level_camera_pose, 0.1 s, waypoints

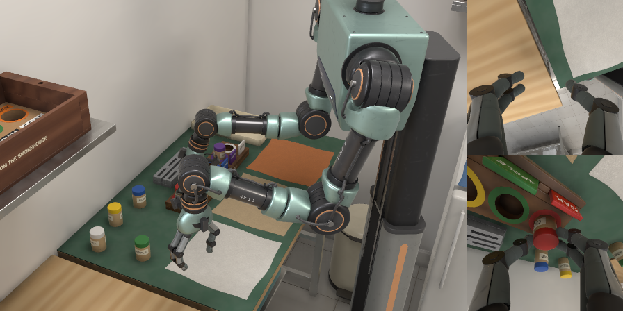R -143 1030 1427, -33 94 -5, 15 0 -99, 32, tips 0 -25 146, 12 24 146, -12 24 147. L -75 927 1005, 0 100 0, 77 0 63, 66, tips 0 42 146, 12 -41 146, -12 -41 146. Base. Camera 1106, 1 54 84, 100 -2 0
R464757607467594495515500401032t500500500i500500500m500500500 L481732501500600500577500563066t500500500i500500500m500500500 B500500500

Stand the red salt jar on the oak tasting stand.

R464757607468594495515500401026t500501500i500499500m500499500 L481732501500600500577500563065t500501499
